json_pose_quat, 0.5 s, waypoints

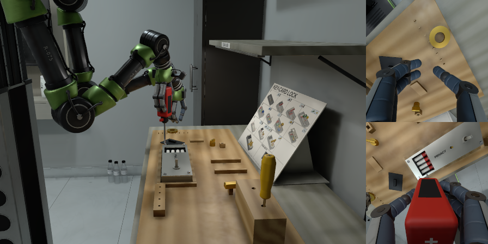R 434 53 215, 0 -3 -100, -42 -91 2, 35, tips 0 -24 144, 12 30 146, -12 27 146. L 489 318 96, 0 1 -100, 66 75 0, 21, tips 0 20 145, 12 -19 146, -12 -19 146. Base. Camera 439 -1056 465, 5 96 -27, 100 -5 0
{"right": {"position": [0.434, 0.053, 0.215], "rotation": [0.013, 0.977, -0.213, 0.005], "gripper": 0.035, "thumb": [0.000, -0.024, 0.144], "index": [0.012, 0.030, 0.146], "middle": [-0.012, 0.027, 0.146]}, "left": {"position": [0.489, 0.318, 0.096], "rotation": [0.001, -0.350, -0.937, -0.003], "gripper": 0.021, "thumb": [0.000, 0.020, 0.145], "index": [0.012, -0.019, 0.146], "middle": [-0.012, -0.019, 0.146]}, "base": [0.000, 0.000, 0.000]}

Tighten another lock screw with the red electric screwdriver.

{"right": {"position": [0.434, 0.091, 0.210], "rotation": [0.013, 0.976, -0.219, 0.005], "gripper": 0.020, "thumb": [0.000, 0.009, 0.128], "index": [0.012, -0.001, 0.135], "middle": [-0.012, -0.005, 0.134]}, "left": {"position": [0.489, 0.318, 0.095], "thumb": [0.000, 0.020, 0.146], "index": [0.012, -0.019, 0.147], "middle": [-0.012, -0.019, 0.147]}, "base": [0.000, 0.000, 0.001]}
